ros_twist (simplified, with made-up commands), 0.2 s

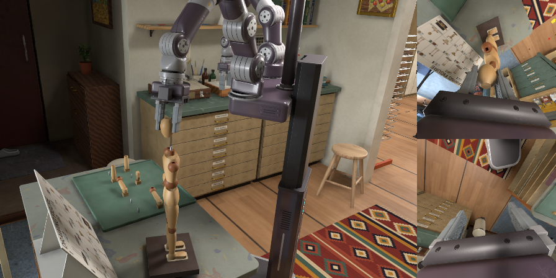R 305 -277 359, 0 0 -100, 0 100 0, 94. L 156 610 449, -1 19 -98, -100 -8 -1, 39. Base. Camera -294 1412 799, 35 -86 -39, -92 -39 4

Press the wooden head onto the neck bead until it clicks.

right_twist: {linear: {x: -0.002, y: 0.001, z: 0.001}, angular: {x: 0.00, y: 0.00, z: 0.00}}
right_gripper: {position: 0.094}
left_twist: {linear: {x: -0.068, y: 0.052, z: -0.009}, angular: {x: 0.03, y: 0.01, z: 0.06}}
left_gripper: {position: 0.029}
cmd_vel: {linear: {x: 0.000, y: 0.000}, angular: {z: 0.00}}
